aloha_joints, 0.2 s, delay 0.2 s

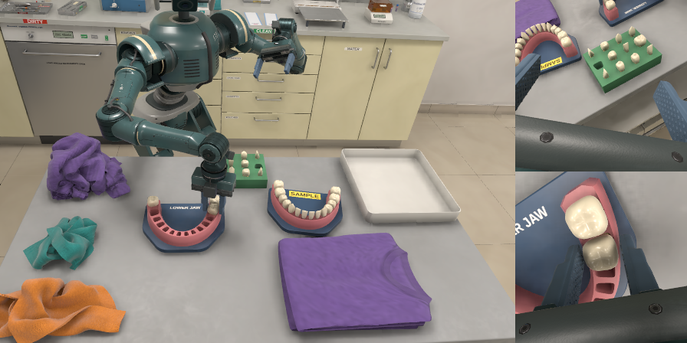R joints 82 53 -78 73 -95 94 -98, 539 -378 66, -1 1 -100, 88 47 0, 36. L joints 51 46 -21 137 -92 72 -17, 372 73 275, 36 -82 -44, -90 -18 -39, 110. Torso joints 324. Base. Camera 1112 -986 870, -45 64 -62, 77 63 8
[0.890, 0.794, -0.369, 2.383, -1.614, 1.258, -0.304, 1.00, 1.436, 0.918, -1.364, 1.278, -1.666, 1.646, -1.713, 0.33, 0.324, 0.000, 0.000, 0.000]

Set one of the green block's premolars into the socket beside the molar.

[0.890, 0.795, -0.369, 2.383, -1.614, 1.258, -0.304, 1.00, 1.499, 0.913, -1.345, 1.276, -1.651, 1.724, -1.710, 0.33, 0.324, 0.000, 0.000, 0.000]
